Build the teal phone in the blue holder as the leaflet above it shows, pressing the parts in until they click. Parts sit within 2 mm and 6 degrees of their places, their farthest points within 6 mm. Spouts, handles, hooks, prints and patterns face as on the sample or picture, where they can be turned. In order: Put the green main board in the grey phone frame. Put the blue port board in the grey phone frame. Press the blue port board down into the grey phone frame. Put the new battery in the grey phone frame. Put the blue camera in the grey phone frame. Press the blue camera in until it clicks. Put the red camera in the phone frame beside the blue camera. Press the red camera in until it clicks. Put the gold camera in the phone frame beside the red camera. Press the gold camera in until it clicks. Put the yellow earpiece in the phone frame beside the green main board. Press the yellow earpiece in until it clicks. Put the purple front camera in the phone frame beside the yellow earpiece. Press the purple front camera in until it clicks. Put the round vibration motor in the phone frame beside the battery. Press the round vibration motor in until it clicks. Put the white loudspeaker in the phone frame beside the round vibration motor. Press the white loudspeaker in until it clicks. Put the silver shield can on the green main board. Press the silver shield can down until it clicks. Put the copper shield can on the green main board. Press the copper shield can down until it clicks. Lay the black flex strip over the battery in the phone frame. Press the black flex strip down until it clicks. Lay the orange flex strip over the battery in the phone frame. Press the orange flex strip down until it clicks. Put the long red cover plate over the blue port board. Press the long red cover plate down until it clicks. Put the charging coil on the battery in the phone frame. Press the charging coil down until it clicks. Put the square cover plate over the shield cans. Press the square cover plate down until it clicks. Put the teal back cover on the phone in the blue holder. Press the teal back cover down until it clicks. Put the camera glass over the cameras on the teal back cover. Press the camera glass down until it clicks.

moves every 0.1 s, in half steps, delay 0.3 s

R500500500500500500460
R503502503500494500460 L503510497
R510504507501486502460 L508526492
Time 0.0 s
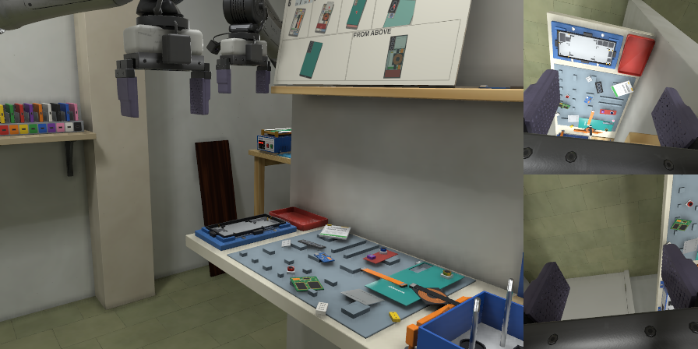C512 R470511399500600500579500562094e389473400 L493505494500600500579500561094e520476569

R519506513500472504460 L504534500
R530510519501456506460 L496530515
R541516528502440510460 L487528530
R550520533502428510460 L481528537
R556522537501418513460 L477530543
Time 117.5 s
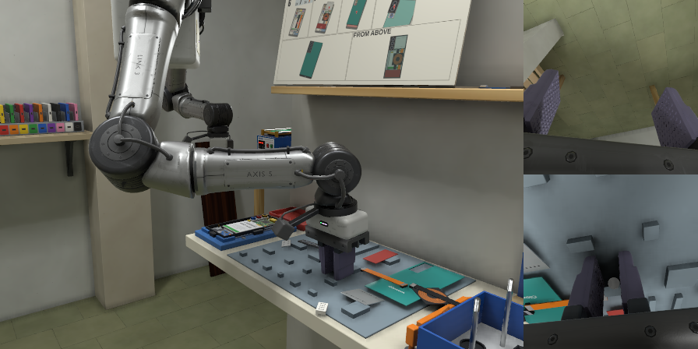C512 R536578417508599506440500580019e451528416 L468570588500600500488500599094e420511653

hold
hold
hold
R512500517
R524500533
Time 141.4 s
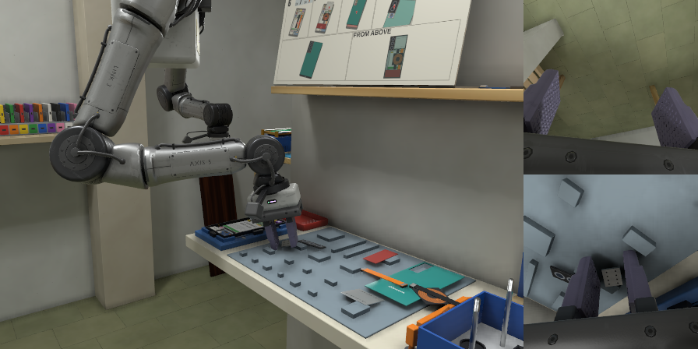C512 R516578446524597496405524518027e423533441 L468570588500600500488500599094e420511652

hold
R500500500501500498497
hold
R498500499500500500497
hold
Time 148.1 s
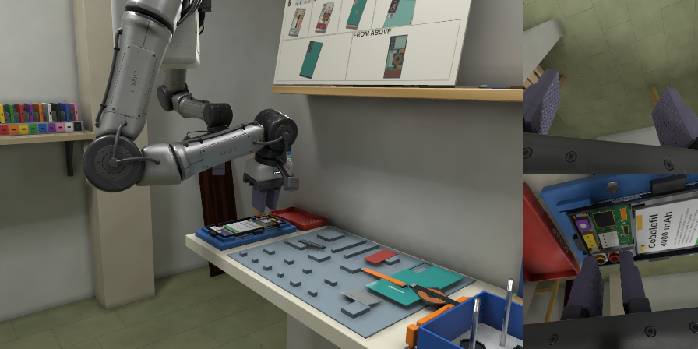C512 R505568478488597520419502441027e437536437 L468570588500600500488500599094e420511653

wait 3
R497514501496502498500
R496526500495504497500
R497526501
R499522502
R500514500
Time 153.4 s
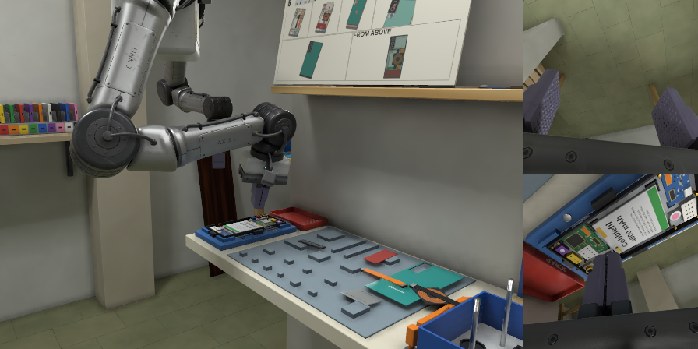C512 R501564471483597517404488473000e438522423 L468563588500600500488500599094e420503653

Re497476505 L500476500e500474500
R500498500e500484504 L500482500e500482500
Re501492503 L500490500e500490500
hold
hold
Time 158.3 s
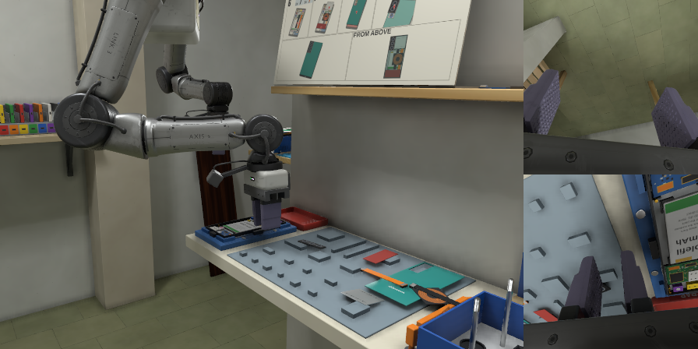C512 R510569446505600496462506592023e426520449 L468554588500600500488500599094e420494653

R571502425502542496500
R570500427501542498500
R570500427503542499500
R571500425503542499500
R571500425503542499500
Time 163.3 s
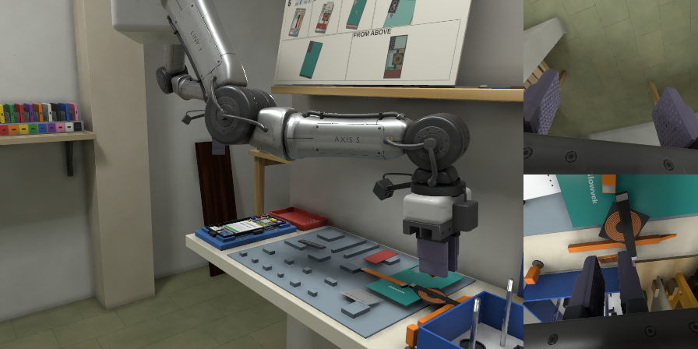C512 R563564394509599493576498565018e490518441 L468554588500600500488500599094e420495652

R441500587485502489500
R441500587485502491500
R442502586486502491500
R442502586487502490500
R442500586485502489500
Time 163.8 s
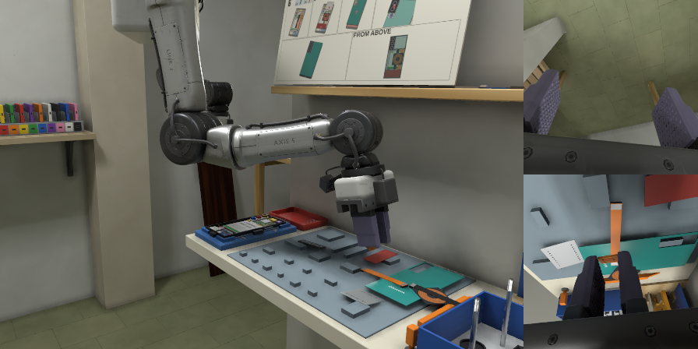C512 R547564417519596478577499564018e465527462 L468554588500600500488500599094e420494652

R441498587485504491500e410486568
R442498586486504491500e402482534
R441500583487502490500e400480502
R441500583485502489500e405476500
R442500586485502489500e416472500
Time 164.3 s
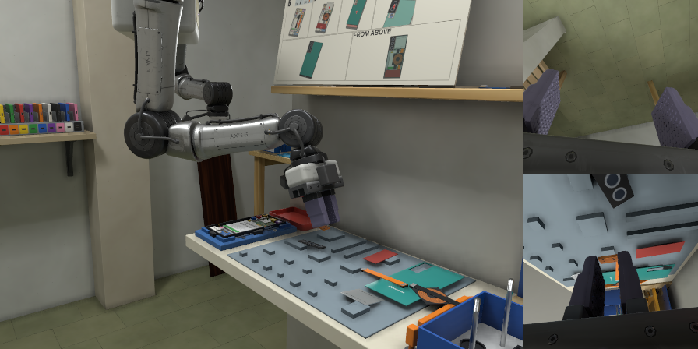C512 R531563441527590465579500562018e440525480 L469554588500600500488500599094e420494652

R446502583487502490500e428474488
R448504577489502490500e440476487
R459508560491500491500e459484488
R470518545494500495500e473488496
R482530525e490494502
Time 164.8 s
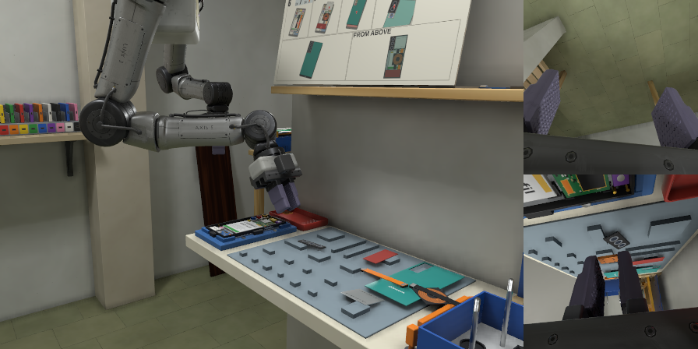C512 R515564464535581453580500560018e418518479 L468554588500600500488500599094e420494652

R493536510e502500501
R499526502500500500500
hold
hold
R500504500498500499500
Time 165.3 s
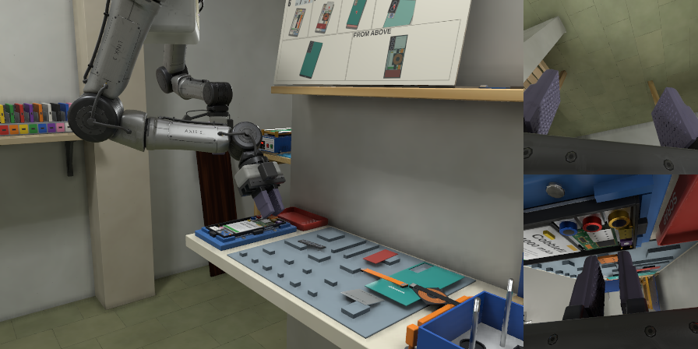C512 R511570471537579451580500560018e415517478 L468554588500600500488500599094e420494652

R500506500496500498500
R500506500
R500506500
hold
R500502500498500499504
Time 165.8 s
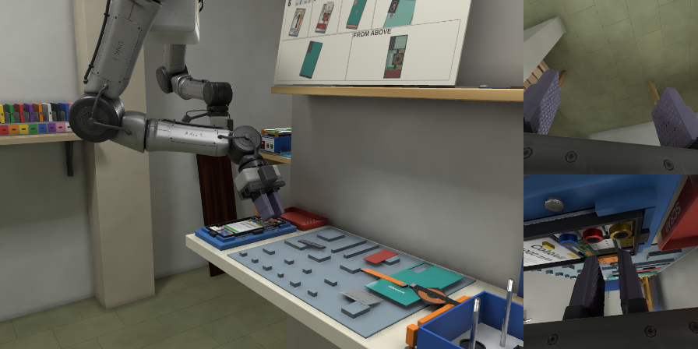C512 R511572471538578449580500560018e415517479 L468554588500600500488500599094e420494652

hold
R500498500
R500488500
R500480500
R500484500
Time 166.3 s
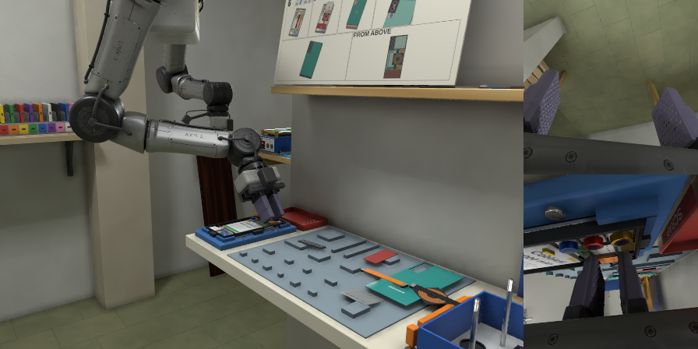C512 R511572471538577449580500560021e415517479 L468554588500600500488500599094e420494652

hold
hold
R500500500
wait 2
R501498503501490507500
R501496503503478517497
R504498502503464526500
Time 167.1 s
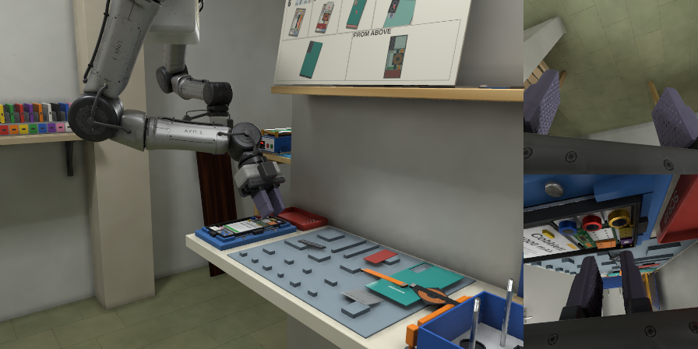C512 R511569470538577449580501560022e415517479 L468554588500600500488500599094e420494652

R505502503505452531500e517512431
R505502504507444532500
R503502504506440529497
R504502506507440528500
R506502507508440526497
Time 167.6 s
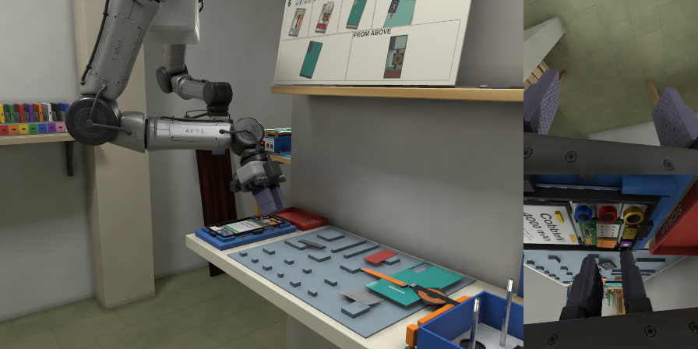C512 R511569471535586463556513582019e418519465 L468554588500600500488500599094e420494653

R506502505510438520500
R505502504509436518497
R502502505511436514500e543486408
R504500506513436510497
R505500504512442508500
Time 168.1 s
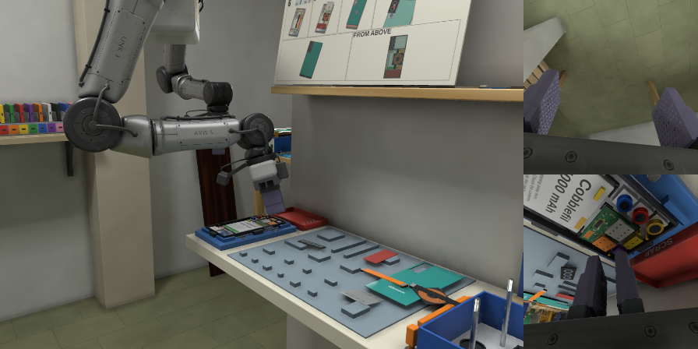C512 R513569473528595488498513599010e427519442 L469554588500600500489500599094e420494653

R503502504511450505497
R503506504510464502500
R501508503506476501500
R501506503503488499500
hold
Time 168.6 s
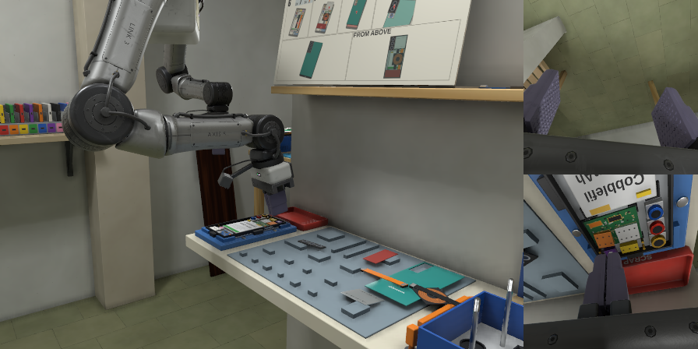C512 R513570474520597511446502584000e437514423 L468554588500600500488500599094e420494653

hold
hold
R499508497
R499518497
R498516499
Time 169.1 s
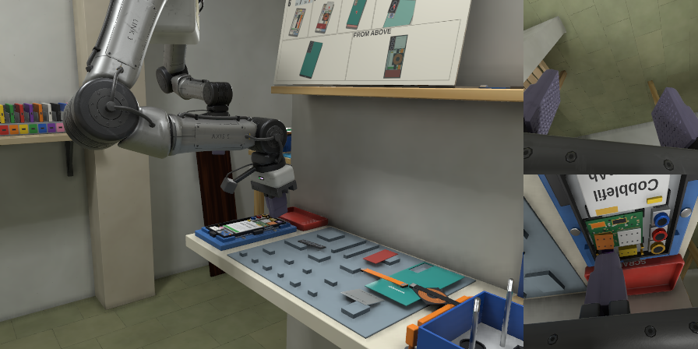C512 R514571475519597514440500580000e438513422 L468554588500600500489500599094e420494652

R500508500
R500504500
hold
R500502500500494500500
R499502502500486500500
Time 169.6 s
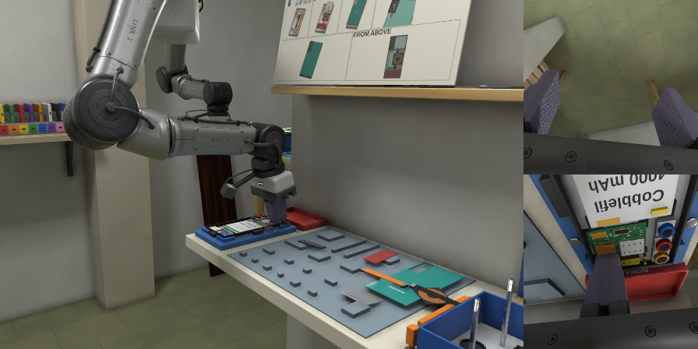C512 R513574474519597514440500580000e438513422 L468554588500600500488500599094e420494652

R499502502500484500500
R497502501502486501500
R497502501500490500500
hold
R500492500
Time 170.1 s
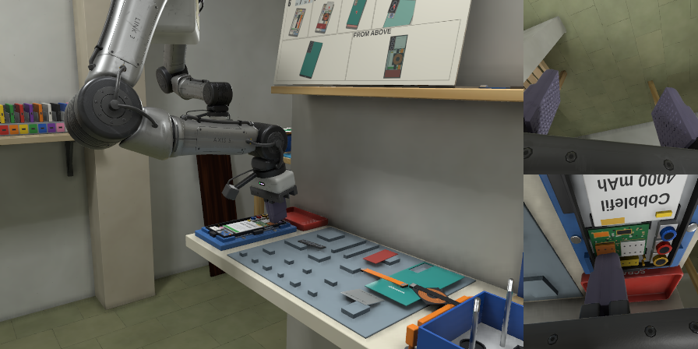C512 R513574475518597517432500573000e440512420 L468554588500600500488500599094e420494652

R500482500
R500486500
hold
hold
hold
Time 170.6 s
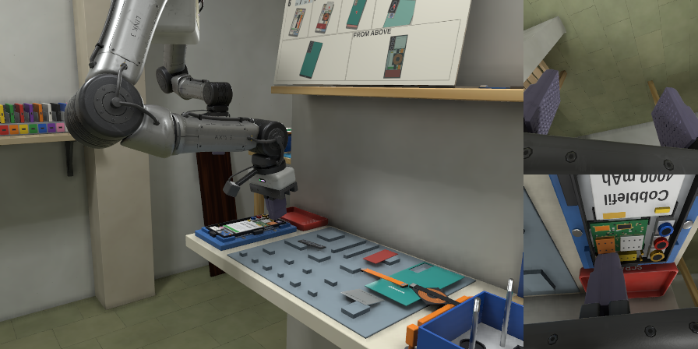C512 R513571475518597517431500572000e441512419 L468554588500600500488500599094e420494652

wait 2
R498504499
R500510500
R500516500
R500518500
R500520500
R501522498
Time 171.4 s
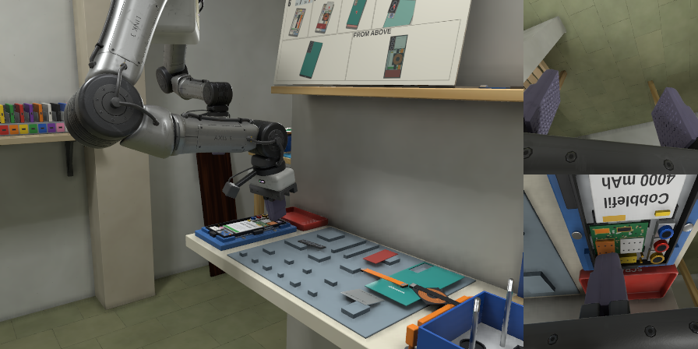C512 R513573475518597517431500572000e441512419 L468554588500600500488500599094e420494652

R501530498
hold
R501530498500500500500
hold
hold
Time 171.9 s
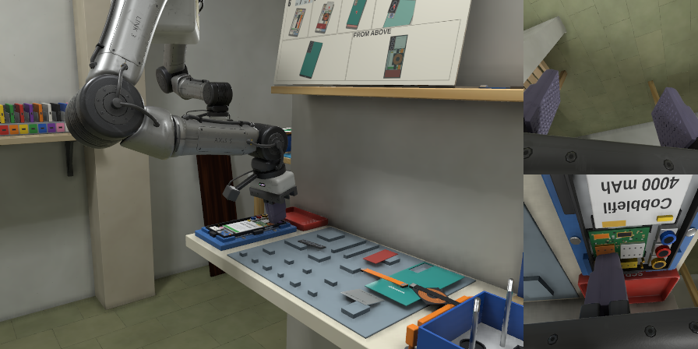C512 R513574475517597517431500572000e441512420 L469554587500600500489500599094e420494652

R501510498
R506490492501504498521
R522478466503516504500
R544474439505530509500
R556484423504540511500
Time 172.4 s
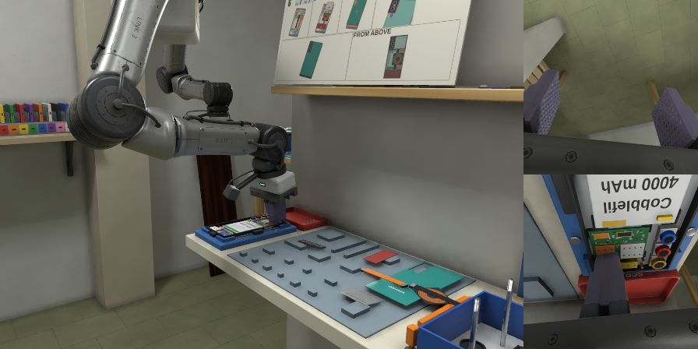C512 R513573474516597516432499573000e441512419 L468554588500600500488500599094e420495653

R558496419503544512500e523502498
R556500418503546512500
R558500419503544512500
R559500417501544512500
R559500417499544513500
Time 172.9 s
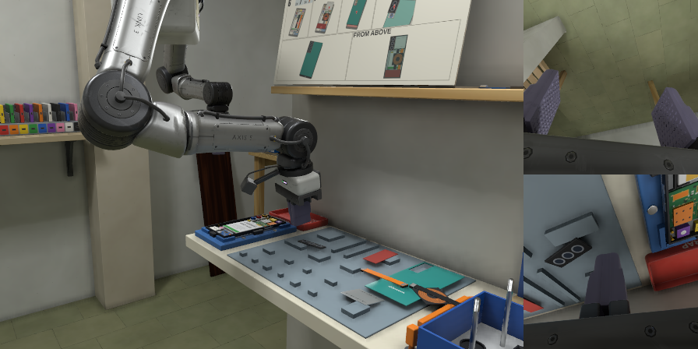C512 R527570454512598515463491592000e447512416 L468554588500600500488500599094e420494653

R558502419499544513500
R559502417499546511500
R559500417499546511500
R558500419499544511500
R558500419498544510500
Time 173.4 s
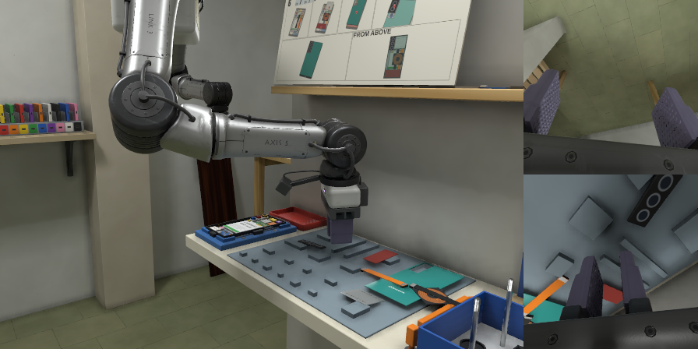C512 R544570431506599512506488599021e461512417 L468554588500600500488500599094e420494653

R559500417497544512500
R559500417495544511500
R557500421496544509500
R551502429496540509500
R545502437495534506500
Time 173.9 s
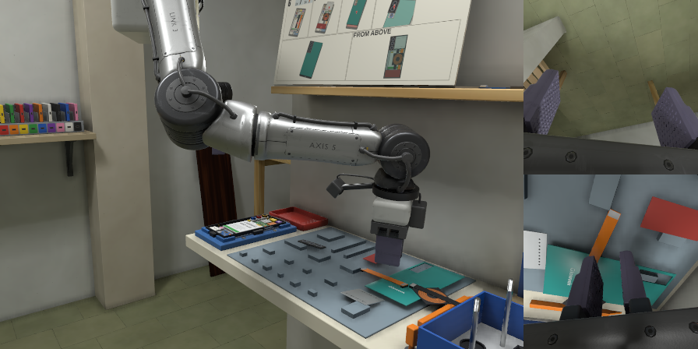C512 R560570409499600509548492588021e481509417 L468554588500600500488500599094e420494653

R533504454496524505500
R520508472496516503500
R509508486
hold
hold
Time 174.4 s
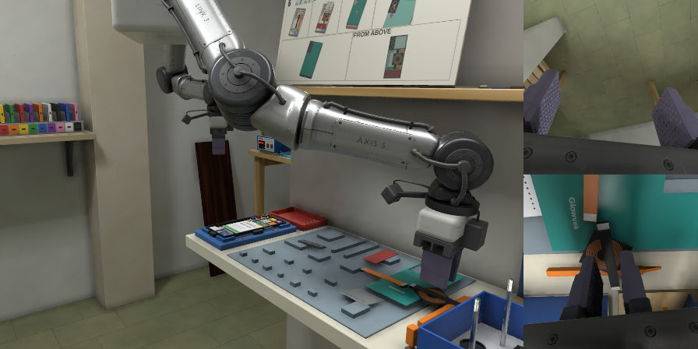C512 R570571394496600507571498570021e499502419 L469554588500600500489500599094e420494653

hold
R501512498
R501524498
R502524501
R501518503
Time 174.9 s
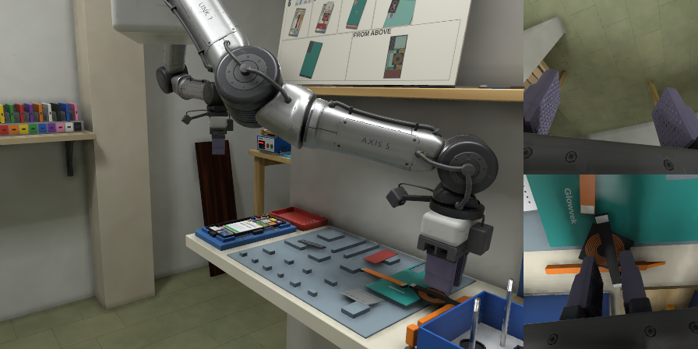C512 R570573393496600507571498570021e500502419 L468554588500600500488500599094e420494653

R499512502
hold
hold
R500502500500500500497
hold
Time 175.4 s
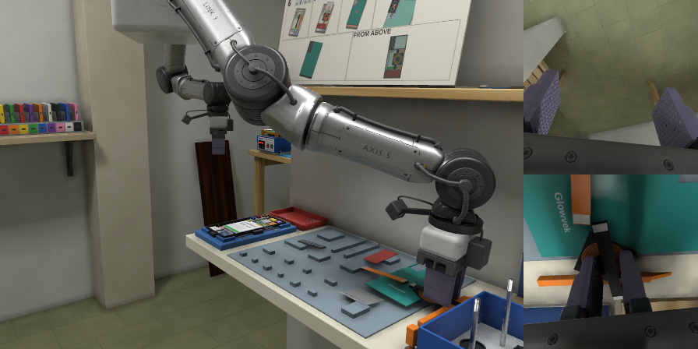C512 R571577393496600507571498570021e503501421 L468554588500600500488500599094e420494652

hold
hold
R500502500500500500497
R500502500500500500497
R500502500500500500497
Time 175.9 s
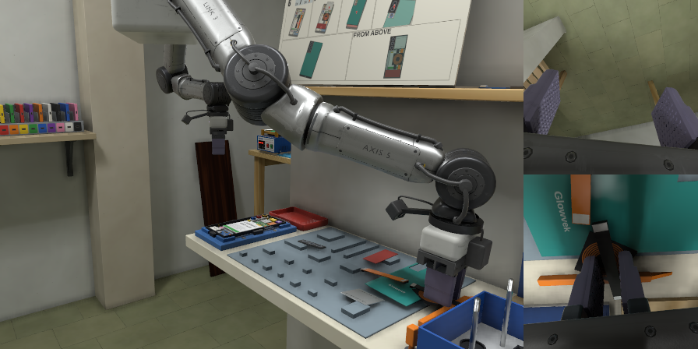C512 R571577393496600506571498570018e503501421 L468554588500600500488500599094e420494652

R499502502500500500497
R497502501500500500497
R497502501502500501497
R500502500
hold
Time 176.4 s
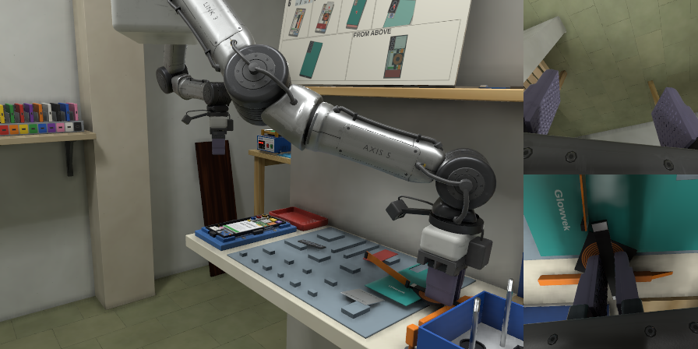C512 R571577393496600506571498570012e502501421 L469554588500600500488500599094e420494653

hold
hold
hold
hold
R496482505500498500500
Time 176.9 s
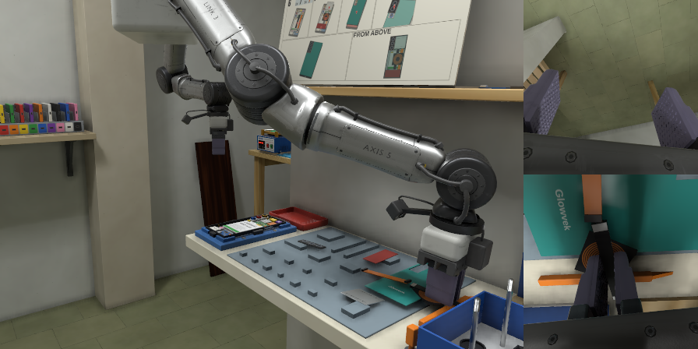C512 R571577393496600507571498570012e503501421 L468554588500600500488500599094e420494653

R488464512500494500500
R463466531498482499500
R439480555499468497500
R424494573502460496500
R420498575502458496500
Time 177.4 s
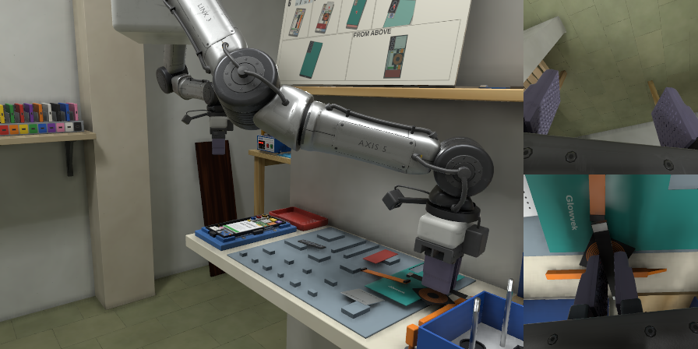C512 R567571396496600506566499575011e494505418 L469554588500600500488500599094e420494653

R423500574501458498500
R424500573499458497500
R423502574499458497500
R421502574501458498500
R422502572501458498500
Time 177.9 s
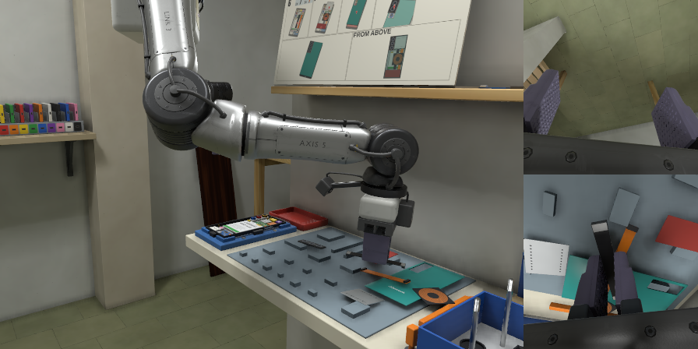C512 R547570416497600504534498594011e467511415 L469554588500600500488500599094e420494653

R424500573501458498500
R423500574501458498500
R424500573499458497500
R424502573499458497500
R424502573500458500500
